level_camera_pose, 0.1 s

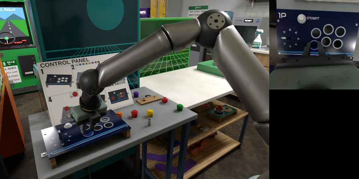R -177 386 554, -24 93 28, 76 0 65, 24. Base. Camera 456, 0 38 92, 100 1 0
R456597388476593528576500565024 B500500500

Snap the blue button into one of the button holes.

R456596388476593528576500565038
